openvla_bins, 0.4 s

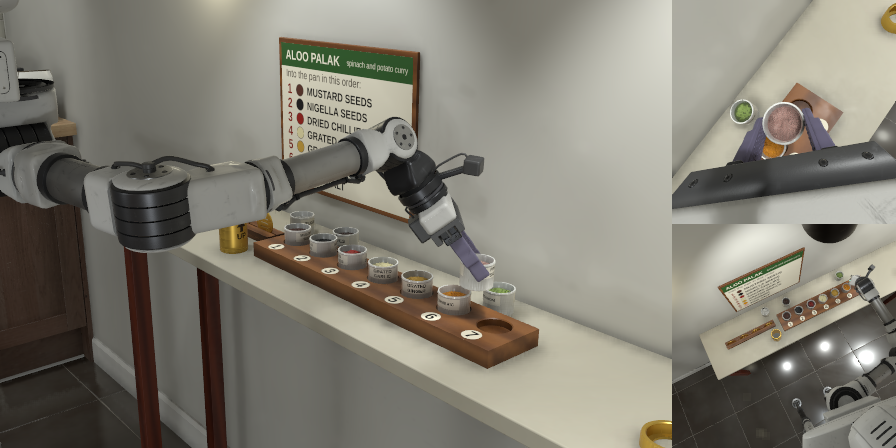R 208 60 1188, 60 77 22, -5 31 -95, 50. Camera 536, 0 -95 -31

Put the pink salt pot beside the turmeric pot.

140 154 118 129 136 130 93
